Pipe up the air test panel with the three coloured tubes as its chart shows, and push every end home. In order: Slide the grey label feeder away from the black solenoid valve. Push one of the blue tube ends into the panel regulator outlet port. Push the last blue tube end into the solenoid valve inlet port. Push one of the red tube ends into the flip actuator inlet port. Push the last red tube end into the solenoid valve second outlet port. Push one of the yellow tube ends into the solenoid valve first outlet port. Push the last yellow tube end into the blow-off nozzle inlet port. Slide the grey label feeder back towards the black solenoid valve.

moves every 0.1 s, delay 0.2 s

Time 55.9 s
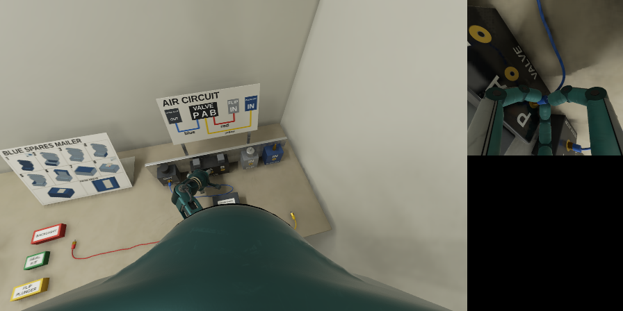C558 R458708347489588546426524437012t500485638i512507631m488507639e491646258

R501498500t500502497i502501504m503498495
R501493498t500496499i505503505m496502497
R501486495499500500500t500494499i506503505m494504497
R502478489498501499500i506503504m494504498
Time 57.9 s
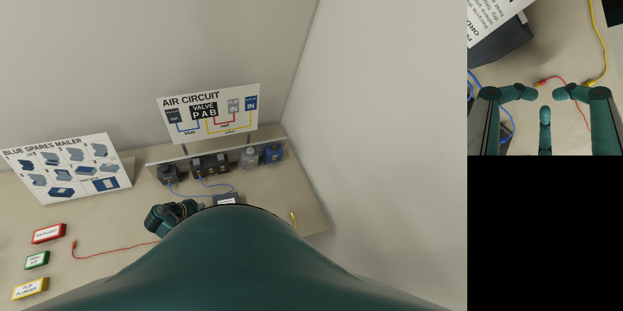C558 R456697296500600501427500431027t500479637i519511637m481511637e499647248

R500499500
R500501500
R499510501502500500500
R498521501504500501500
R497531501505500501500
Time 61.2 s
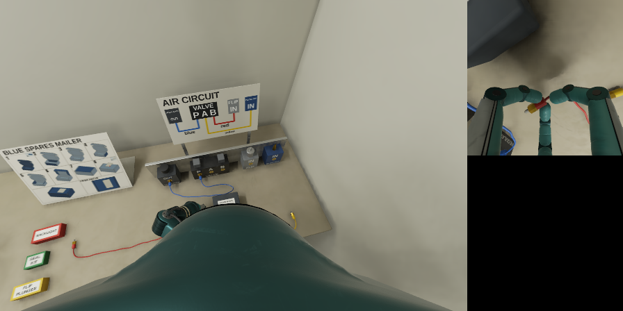C558 R456704304498599511426506433014t500486636i514508633m488507636e498647248

R505472529502500501500
R505476531t500506496i498499499m508495495
R507481532501499501500
R509487534502498501500
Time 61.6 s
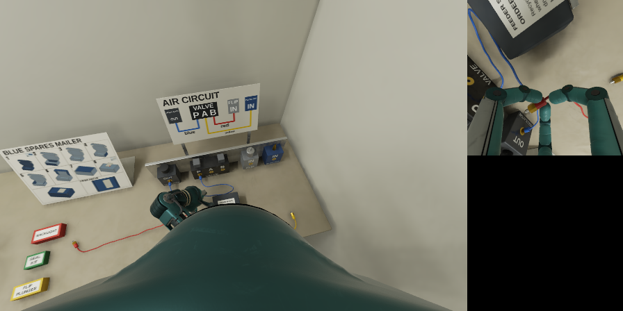C558 R458693315497599512426506433013t500486636i514508633m488507636e494647253

R514493533
R520498530501499501500
R528501524
R535502519
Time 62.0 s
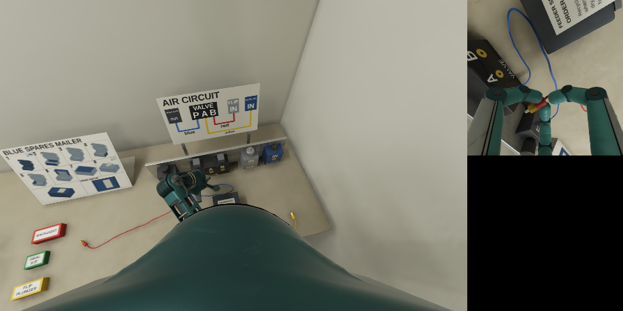C558 R463688329496599513428506431012t500486636i513507633m488507636e492646259

R539501515501500499500
R541501512
R541500511
R540500511501501500500
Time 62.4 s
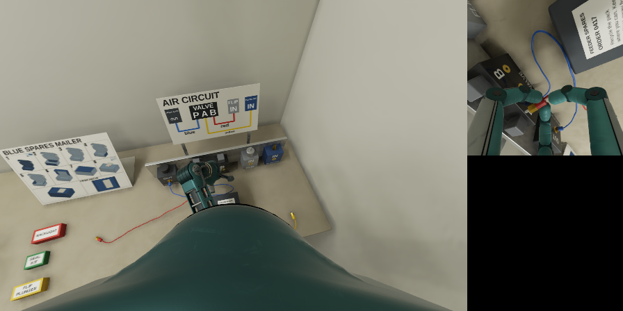C558 R478688338495599514428506431012t500486636i513507633m488507636e495646259

R540499511502501500500
R541499511
R541500512503500499500
R540501514503500499500
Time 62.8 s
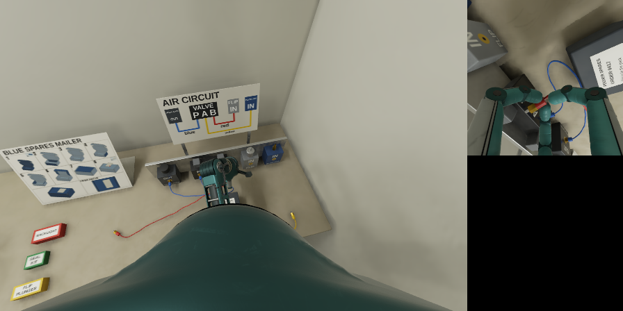C558 R496688343495599515427507431012t500486636i513507633m488507636e498647259

R538504515503501499500
R536507516503501498500
R533515514502501498500
R529522512
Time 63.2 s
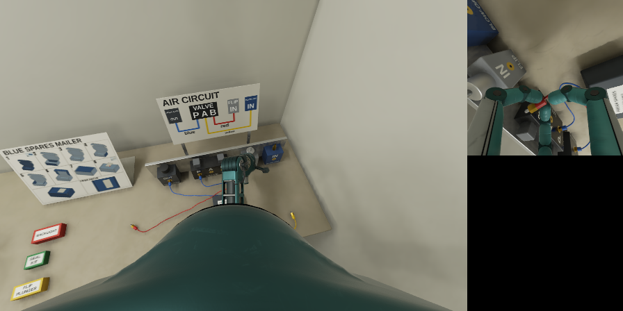C558 R513689349496598519427510432012t500486636i513507633m488507636e501646262

R521528510
R512531510500500501500
R505531509500499501500
R501528507
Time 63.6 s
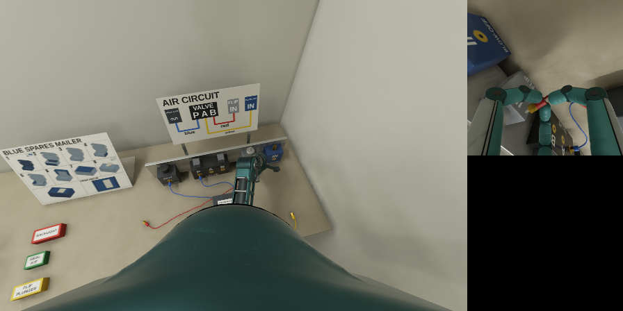C558 R524700354496598519427511433012t500486636i513507633m488507636e503645267

R499520505
R498510503
R499504501
R500501500
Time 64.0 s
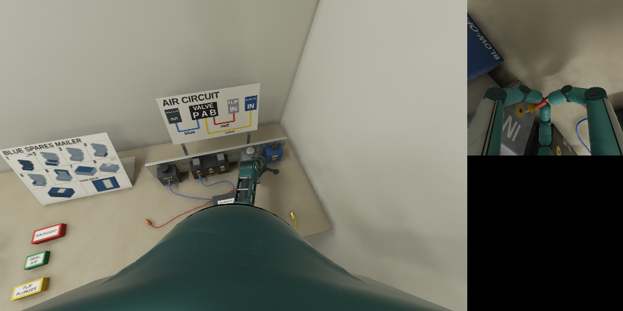C558 R525710357496598519427510432012t500486636i512507633m488507636e504644270

hold
hold
hold
R500500503
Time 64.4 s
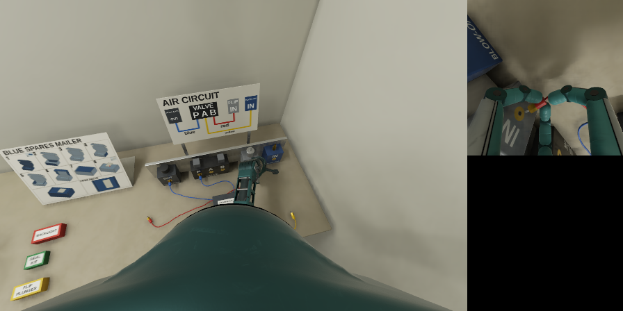C558 R525711358496598519427510432012t500486636i512507633m488507636e504644270

R500501506499500501500
R499501508
R499500507
R499499506501500500500
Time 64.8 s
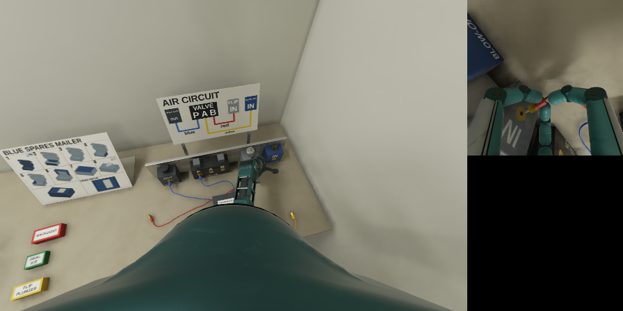C558 R524711359495598519427509432012t500486636i512507633m488507636e504643273

R499499504503500500500
R499497502506500501500
R499495502509500502500
R499494502510500503500
